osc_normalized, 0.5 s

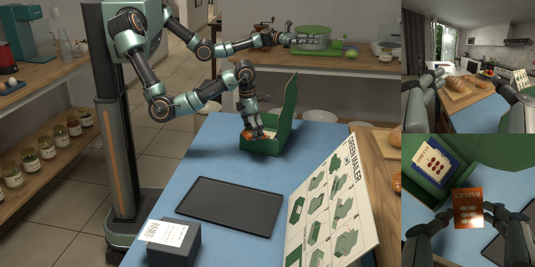R 540 -351 119, 15 1 -99, 42 -91 5, 51, tips 0 -34 145, 12 34 147, -12 34 146. L 788 74 347, 68 -72 10, -73 -68 8, 85, tips 0 52 146, 12 -50 147, -12 -51 147. Base. Camera 475 -1480 734, -10 87 -48, 100 10 -3

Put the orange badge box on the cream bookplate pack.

[0.232, 0.492, -0.027, 0.057, -0.111, -0.778, 0.43, 0.000, 0.000, 0.000, 0.000, 0.000, 0.000, 0.000, 0.000, 0.000, -0.001, 0.002, 0.000, 0.000, 0.000, 0.000, -0.36, 0.000, 0.000, 0.000, 0.000, 0.000, 0.000, 0.000, 0.000, 0.000, 0.000, 0.000, 0.000]
